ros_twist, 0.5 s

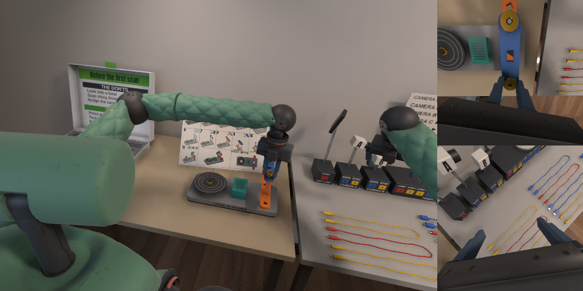R 653 -711 255, 32 -35 -88, -53 -84 14, 110. L 598 -329 188, 0 0 -100, -22 -97 0, 26. Base. Camera -105 -267 679, 85 16 -50, 21 -98 6

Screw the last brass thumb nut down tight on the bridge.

right_twist: {linear: {x: 0.000, y: 0.000, z: 0.000}, angular: {x: 0.00, y: 0.00, z: 0.00}}
right_gripper: {position: 0.110}
left_twist: {linear: {x: 0.001, y: 0.001, z: 0.000}, angular: {x: 0.00, y: 0.00, z: -2.06}}
left_gripper: {position: 0.020}
cmd_vel: {linear: {x: 0.000, y: 0.000}, angular: {z: 0.000}}
